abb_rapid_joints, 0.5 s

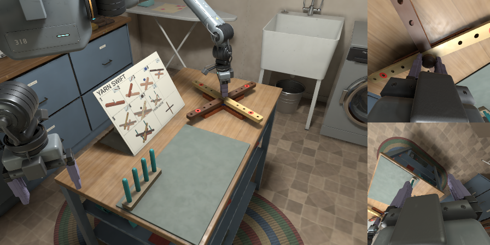R joints 83 -15 6 11 -64 -98 78, 659 -11 330, 0 0 -100, 0 -100 0, 94. L joints 84 119 -123 95 -48 -4 138, 98 700 87, 3 9 -100, 96 -29 0, 34. Torso joints 787. Base. Camera 1119 132 789, -75 26 -61, 35 94 -3
T_ROB_R: MoveAbsJ [82.9,-15.4,5.7,10.6,-63.9,-98.3,78.3], vmax, fine, tool0;
T_ROB_R: g_MoveTo 94.0;
T_ROB_L: MoveAbsJ [84.1,118.7,-122.9,94.5,-48.0,-4.0,137.8], vmax, fine, tool0;
T_ROB_L: g_MoveTo 34.3;
Set_torso [787.1];
Set_base [0.0,0.0,0.0];

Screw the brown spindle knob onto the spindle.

T_ROB_L: MoveAbsJ [84.2,118.3,-123.2,93.9,-47.7,-3.8,137.8], vmax, fine, tool0;
T_ROB_L: g_MoveTo 0.0;
Set_base [-0.1,0.0,0.0];
